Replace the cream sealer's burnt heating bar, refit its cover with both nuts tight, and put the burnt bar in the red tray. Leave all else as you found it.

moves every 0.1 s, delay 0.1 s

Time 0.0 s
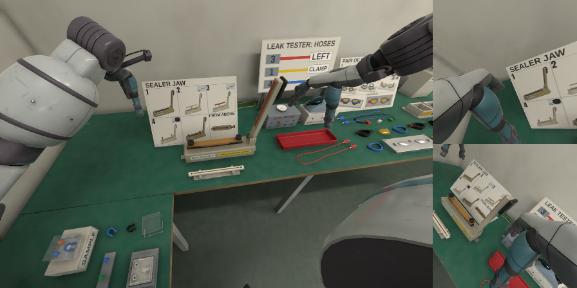C548 R580581361501600500450500586119t521486652i530630654m506630655e621442269 L422584380500600500551500414119t522514652i530370654m506370654e380576266

hold
R500497500 L500497500e504503501
R500491500e503493498 L500490500e511506502
R500482500e503486497 L500481500e516504503
R501475500501500500500e501479496 L500473500501500501500e519498504
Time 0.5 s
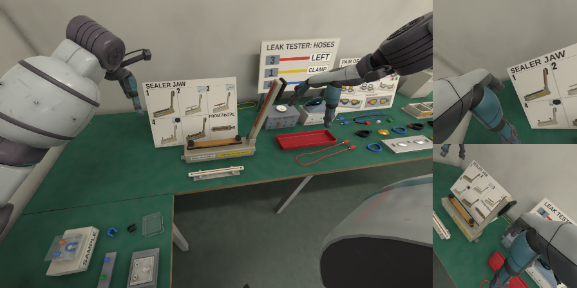C548 R580580361501600500450500586119t521486652i530630654m506630655e622443269 L421583380501600500551500414119t522514652i530370654m506370654e381579267

R501470500e496473495 L501467500e519492505
R500472500e497474497 L501471500e517489503
R499475500500500501500e498475499 L500474500e514487502
R499478500e499477501 L500478500e512486500
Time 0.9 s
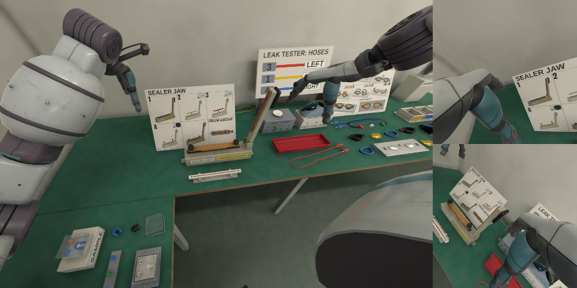C548 R578578364501600501450499586119t521486652i530630654m506630655e620443270 L420581383500600501551501414119t522514652i530370654m506370654e387586272

R500479500e500477502 L501478501e512485499
R500478500e501476502 L500479500e513485498
R500478500e500476503 L500478500e516486498
R500480500e500476505 L500481500e518488497
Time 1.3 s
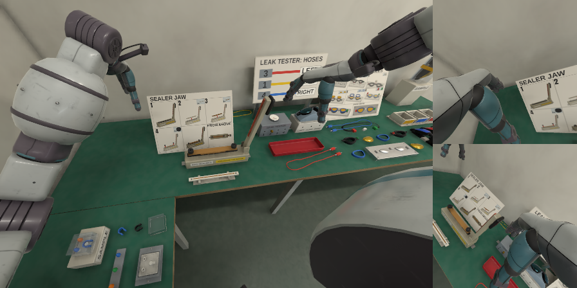C548 R576580367500600501450499586119t521486652i530630654m506630655e617443274 L418582386500600501550501414119t522514652i530370654m506370654e392590275

R500487500499500499500e505481510 L500491500e519491494
R500496500e505489510 L501501500499500500500e518500495
R500502501 L501506500e512506498
hold
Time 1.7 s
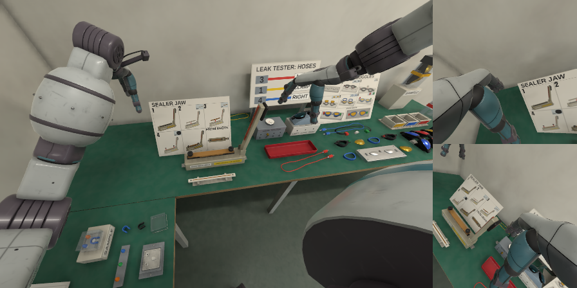C548 R574585371501600500450500586119t521486652i530630654m506630655e617445280 L416588390500600500550500414119t522514652i530370654m506370654e395596277

hold
L499495500
hold
B499499499
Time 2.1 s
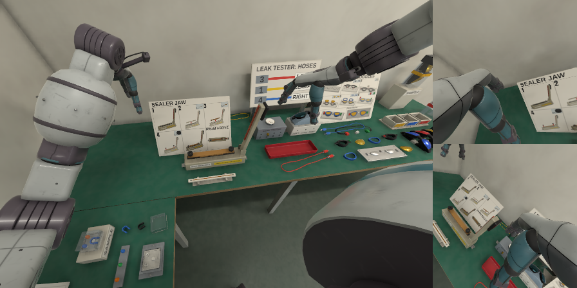C548 R574585371501600501450500586119t521486652i530630654m506630655e617445280 L416588390500600500551500414119t522514652i530370654m506370654e397597277

B495495497
B488489494
B479482490
B472476486
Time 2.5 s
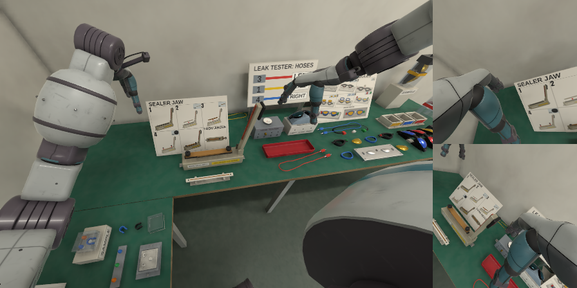C548 R575585370501600500450500586119t521486652i530630654m506630655e617445280 L416589389501600500551500414119t522514652i530370654m506370654e397597276

B466471483
B461467481
B458464480
B457463480
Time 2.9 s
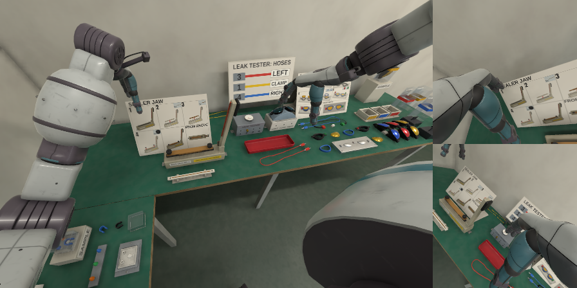C548 R574585370501600500450500586119t521486652i530630654m506630655e617445280 L416588390500600500550500414119t522514652i530370654m506370654e397597277

B458464479
B459465480
B462468481
B466471483
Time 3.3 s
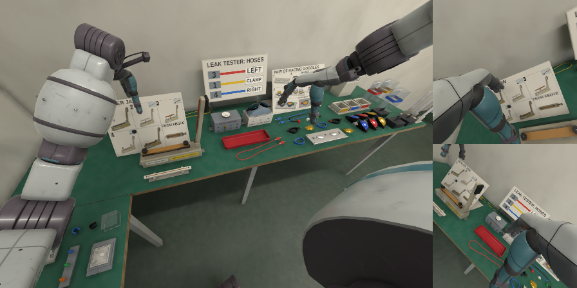C548 R574585371500600501450500586119t521486652i530630654m506630655e613445281 L416588390500600500550500414119t522514652i530370654m506370654e394597277

B472476486
B479482489
B486488493
hold
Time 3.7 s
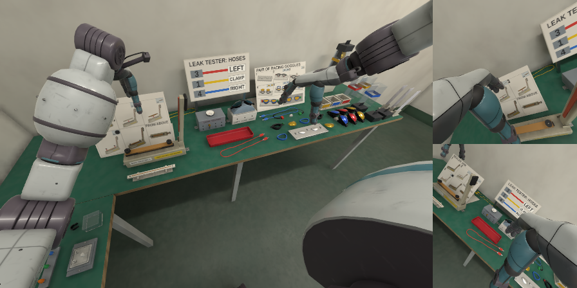C548 R574585371500600501450499586119t521486652i530630654m506630655e616445280 L416587390499600500551500414119t522514652i530370654m506370654e396597277

hold
hold
hold
hold
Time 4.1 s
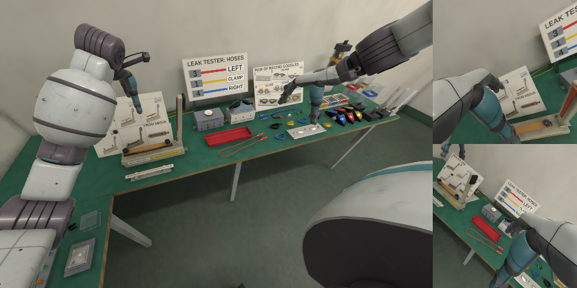C548 R574584370501600501450500586119t521486652i530630654m506630655e618445280 L416588389500600500551500414119t522514652i530370654m506370654e397597276

hold
hold
Le487489497
Le474478494
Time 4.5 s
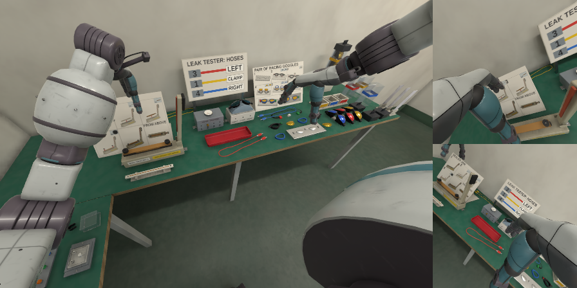C548 R574585371501600501450500586119t521486652i530630654m506630655e616445280 L416588390500600500550500414119t522514652i530370654m506370654e396597277

L497500500e468470492
Le470469492
Le472467492
Le474465493
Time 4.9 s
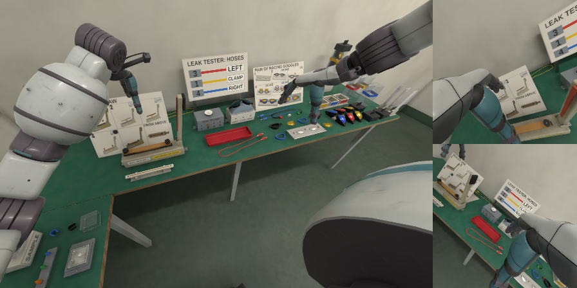C548 R574584371501600501450500586119t521486652i530630654m506630655e617445280 L416588390499600500550500414119t522514652i530370654m506370654e386587274

Le475464493
Le477463493
Le481464494
L498499500e488475495
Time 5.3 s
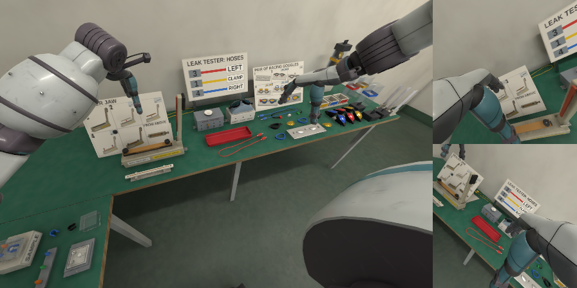C548 R574584370501600500450500586119t521486652i530630654m506630655e617445280 L416588389499600500550500414119t522514652i530370654m506370654e377572271

Le494489497
hold
hold
hold
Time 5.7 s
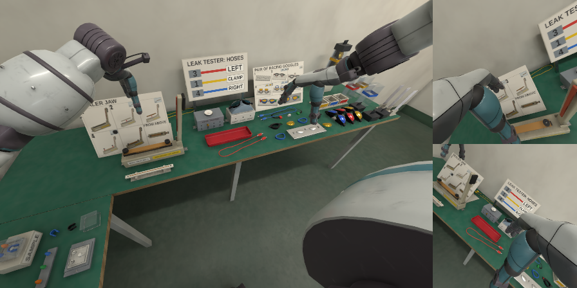C548 R574584370501600501450500586119t521486652i530630654m506630655e617445280 L416588389500600500550500414119t522514652i530370654m506370654e373566270

hold
hold
R500501500
R499502501
R498504502501500500500
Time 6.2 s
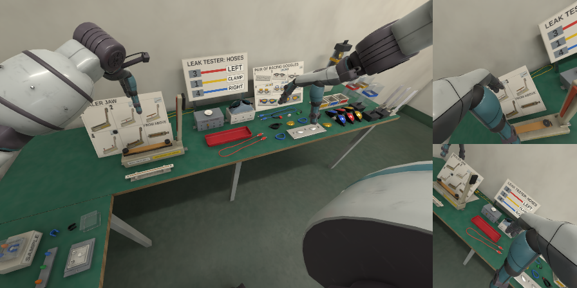C548 R574585371501600501450500586119t521486652i530630654m506630655e617445280 L416588390500600500550500414119t522514652i530370654m506370654e373566270

R498505503
R497506504501499500500
R496507505502499501500
R495509505502499501500
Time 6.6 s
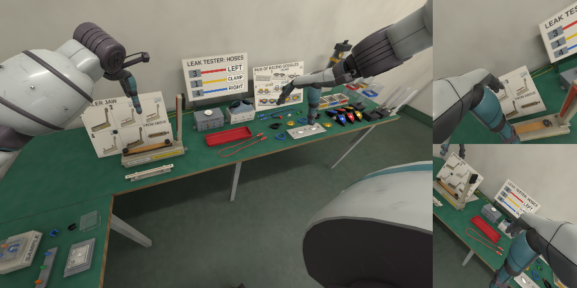C548 R573587372501600502449499586119t521486652i530630654m506630655e619447282 L416588390500600500550500414119t522514652i530370654m506370654e373566270

R495511506502499501500
R494512507502499500500
R491513507503499500500 L500500500
R490513507503499501500
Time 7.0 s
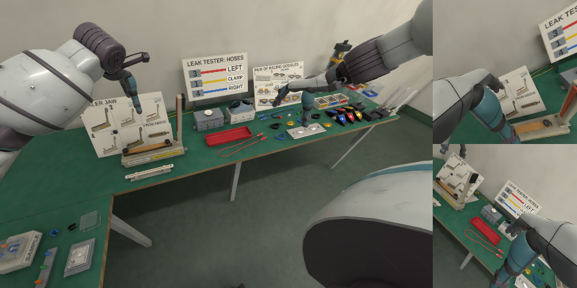C548 R570592375500600505448496585119t521486652i530630654m506630655e627456286 L416588390500600500550500414119t522514652i530370654m506370654e373566270

R489514507503499501500e525529510
R489515508503499501500e525531511
R487516508503499501500e525534512
R486516508503499501500e524536512
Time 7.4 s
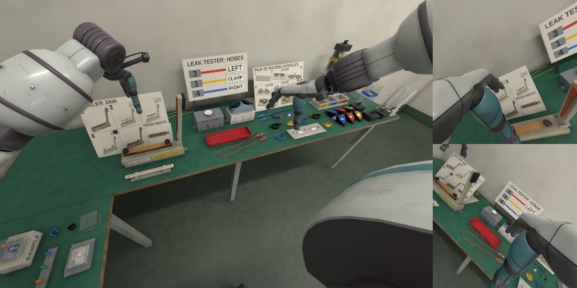C548 R566597378498600508447492584119t521486652i530630654m506630655e634464290 L416588390500600500550500414119t522514652i530370654m506370654e373566270

R484516508503500501500e523539513
R483516508503500500500e522541514
R481516508503499500500e521544515
R480516508504499501500
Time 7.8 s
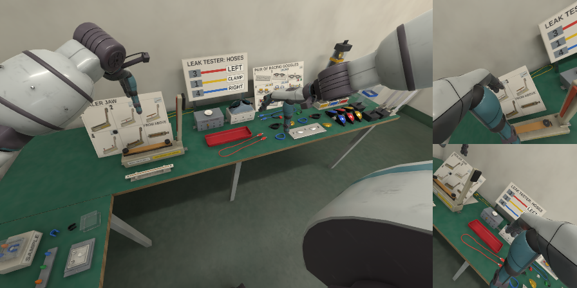C548 R560604381498599512446489584119t521486652i530630654m506630655e643479295 L416588390500600500550500414119t522514652i530370654m506370654e373566270

R479516507e517548515
R478515506503500501500e514548515
R477514506503499500500e512549515
R476513505503499500500e511551514
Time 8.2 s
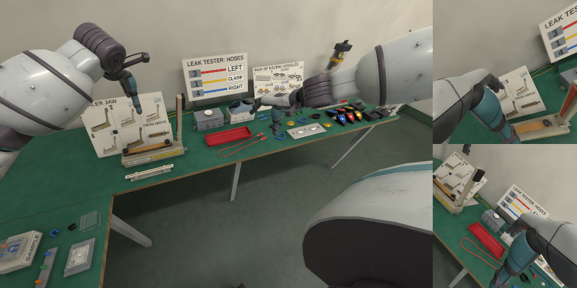C548 R550611384496599516446485583119t521486652i530630654m506630655e651503303 L416588390500600500550500414119t522514652i530370654m506370654e373566270

R475512504e507551515
R475512504502500501500e505550514
R475511503e503550513
R474510502
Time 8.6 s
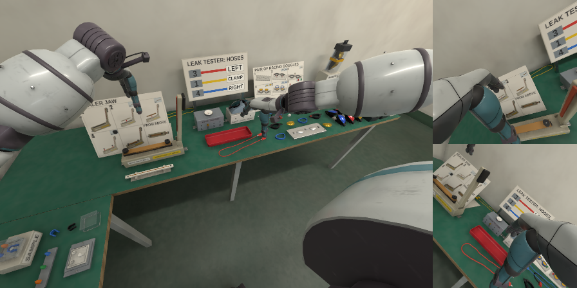C548 R541615386496598518445483582119t521486652i530630654m506630655e653518307 L416588389500600500550500414119t522514652i530370654m506370654e373566270

R474509501501500500500
R474508501501499500500
R475506500
R475505499
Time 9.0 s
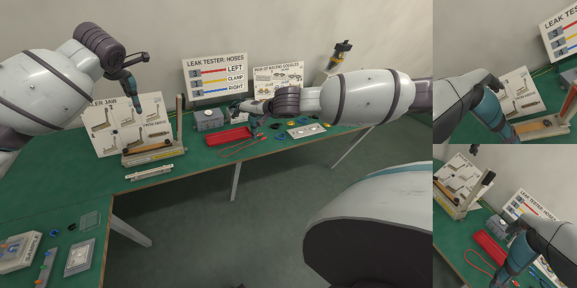C548 R531619386495598519445482581119t521486652i530630654m506630655e652537313 L416588389500600500550500414119t522514652i530370654m506370654e373566270

R476505498
R477504498
R478503497500499500500
R479503497
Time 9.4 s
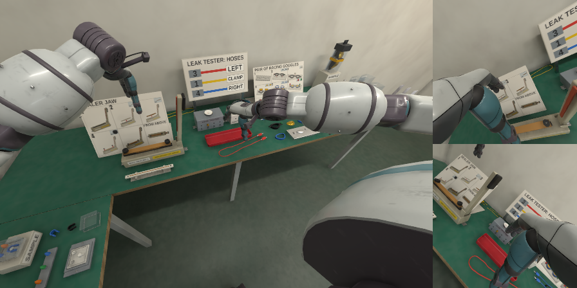C548 R521621385495598519445482581119t521486652i530630654m506630655e648555317 L416588389500600500550500414119t522514652i530370654m506370654e373566270

R480502497
R482502497499499500500
R483501496e486526506
R485501496e487526504
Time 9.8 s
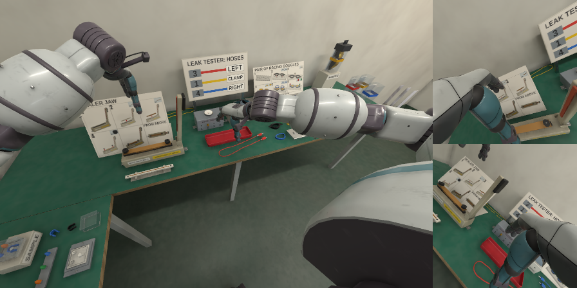C548 R512621384495598517443483581119t521486652i530630654m506630655e641570321 L416588389500600500550500414119t522514652i530370654m506370654e373566270

R486501496e489524503
R489501497499499499500e489519504
R490500498e490515504
R492500498e492512503
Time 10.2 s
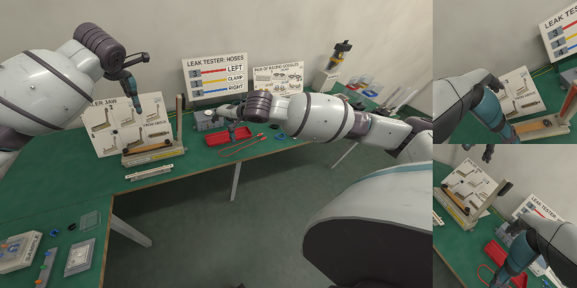C548 R508622383496599516443484580119t521486652i530630654m506630655e638577322 L416588390500600500550500414119t522514652i530370654m506370654e373566270

R494499498e494509502
R496499499e496507501
R497499500
R499500500
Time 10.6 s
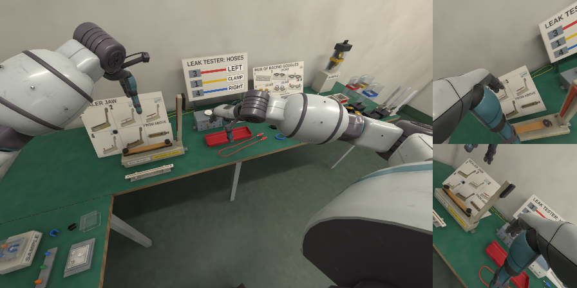C548 R506622382496599516442484580119t521486652i530630654m506630655e635581323 L416588390500600500550500414119t522514652i530370654m506370654e373566270

hold
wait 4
R499500500
hold
hold
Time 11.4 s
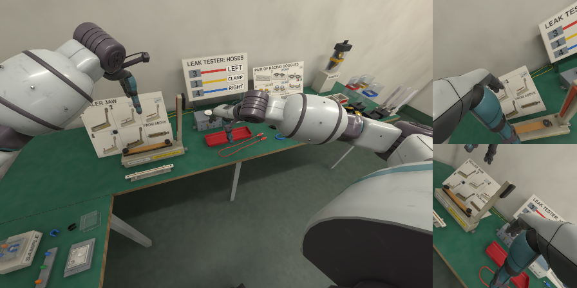C548 R505622382496599516442484580119t521486652i530630654m506630655e635582323 L416588390500600500550500414119t522514652i530370654m506370654e373566270

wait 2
Li501500500
Li502500500m501500500
Li503500500m502500500
Lm503500500
Li502500500
hold
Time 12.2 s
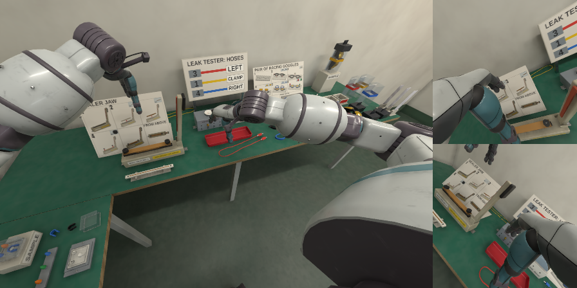C548 R505622382496599516442484580119t521486652i530630654m506630655e635582323 L416588390500600500550500414119t522514652i533371654m509370654e373566270

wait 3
Ri501500500
Ri502500500m501500500
Ri503500500m502500500
Rm503500500
hold
hold
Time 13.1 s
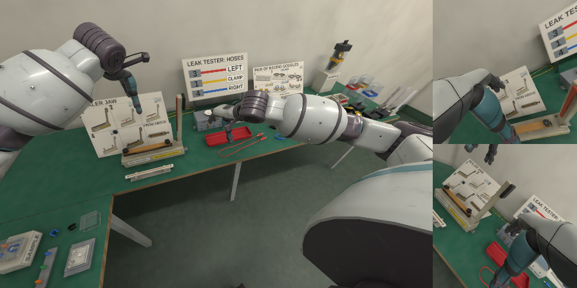C548 R505622382496599516442484580119t521486652i533629654m508630655e635582323 L416588390500600500550500414119t522514652i534371654m509370654e373566270

Ri501500500
hold
R495501500t500502501i501495501m500498500 L498502499500501500500t500498501i500505501m500502500
R481503499t500505501i500491501m500494500 L493510497501505501500t500495501i500509501m500506500
R466506496500501500500t500509501i500489500m500491500 L488518495501508501500t500491501i500511500m500509500
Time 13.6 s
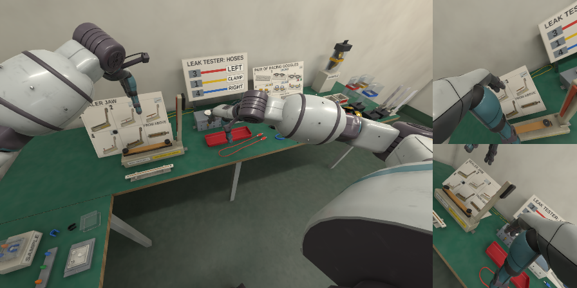C548 R502622382495599516443484580118t521488652i534624655m509628654e631585324 L415589389499600501548501412118t522512652i534376655m509372654e372567269

R458507491500502500500t500511501i500490500m500489500 L484523495501510501500t500489501i500510500m500511500
R457506488500502499500t500512501i500490500m500489500 L483523495501510501500t500488501i500510500m500511500
R460505485i500490500m500489500 L485522494502511501500i500510500m500511500
R462504483500501499500i500489500m500489500 L486522493502510501500i500511500m500511500
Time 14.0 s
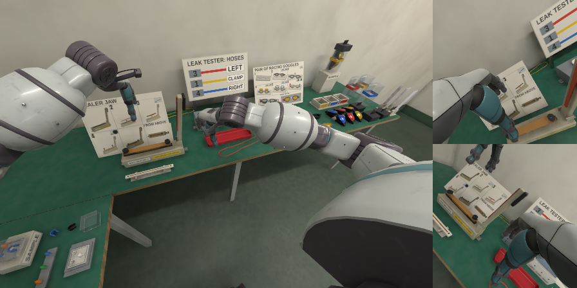C548 R488624378496599516444485582093t521501656i534613655m509616654e619597328 L410597387498600502537503407093t522499656i534388655m509384654e369571263

R462504481t500501498i500489500m500489500e458524510 L486522494502510501500t500499498i500511500m500511500
R461504481500500499500t500504499i500489500m500489500 L486522495502510501500t500496499i500511500m500511500
R461505482500500498500t500508499i500489500m500489500 L485523495502510501500t500492499i500511500m500511500
R461505483500499498500t500510500i500489500m500489500 L486523494501510501500t499490500i500511500m500511500e490507481
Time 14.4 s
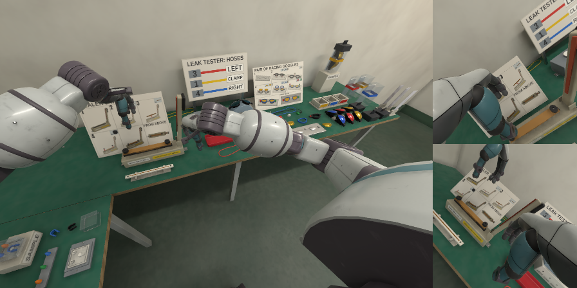C548 R473626371497599516444485582075t522505653i534599655m509602655e602608332 L404606385496600505523506403075t522495653i534401655m509398654e365575255

R460503485501499498500t500511500i500489500m500489500 L486523494501510501500t499489500i500511500m500511500e491506481
R459503488501499498500t500511500i500495500m500489500 L486522495502511501500t500489500i500505500m500511500e492506482
R458503495501499497500t500511500i500496500m500495500 L486522495502511501500t500489500i500504500m500505500
R459505503501498497500t500511500m500496500 L486524494502510501500t500489500m500504500
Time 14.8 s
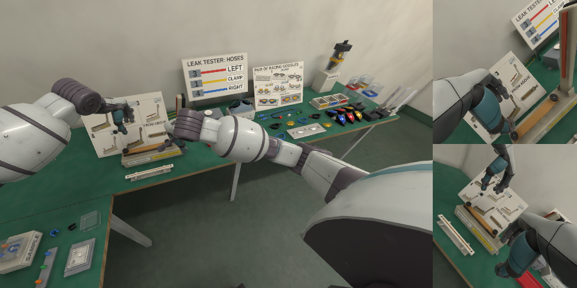C548 R454628366501599516443487581047t522520653i534588655m509588655e578616335 L398616383495600508507508401048t521480653i534412655m509412654e361579246

R462503514501498497500t500502500i500499500m500499500 L486523495502510501500t500498500i500501500m500501500
R467503523501498497500t501511498i499493499m500492498 L486523495501510501500t501489498i499507499m500508498
R472502531501498497500t500501500i500499500m500499500e472491512 L487524495501510501500t500499500i500501500m500501500
R477502535502498498500t500504500i500501500e479488512 L487523495502510501500t500496500i500499500
